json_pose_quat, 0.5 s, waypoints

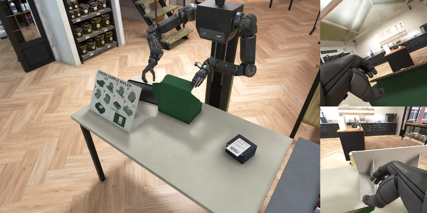R 614 -162 235, 33 55 -77, 86 -51 0, 35, tips 13 15 104, 18 63 105, 4 63 105, -11 64 102, -23 66 91. L 523 110 255, 66 -13 -74, -73 -31 -61, 35, tips 13 -16 104, 18 -63 105, 4 -63 105, -11 -64 102, -23 -66 92. Base. Camera 1535 723 1023, -59 -52 -62, -63 77 -5
{"right": {"position": [0.614, -0.162, 0.235], "rotation": [0.169, -0.817, -0.465, -0.297], "gripper": 0.035, "thumb": [0.013, 0.015, 0.104], "index": [0.018, 0.063, 0.105], "middle": [0.004, 0.063, 0.105], "ring": [-0.011, 0.064, 0.102], "little": [-0.023, 0.066, 0.091]}, "left": {"position": [0.523, 0.110, 0.255], "rotation": [0.161, -0.740, 0.566, -0.325], "gripper": 0.035, "thumb": [0.013, -0.016, 0.104], "index": [0.018, -0.063, 0.105], "middle": [0.004, -0.063, 0.105], "ring": [-0.011, -0.064, 0.102], "little": [-0.023, -0.066, 0.092]}, "base": [0.000, 0.000, 0.000]}

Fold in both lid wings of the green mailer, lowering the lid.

{"right": {"position": [0.614, -0.161, 0.235], "middle": [0.004, 0.063, 0.106], "little": [-0.023, 0.065, 0.092]}, "left": {"position": [0.576, 0.199, 0.244], "rotation": [-0.146, -0.833, 0.437, -0.305], "gripper": 0.034, "index": [0.018, -0.062, 0.105], "little": [-0.023, -0.065, 0.092]}}
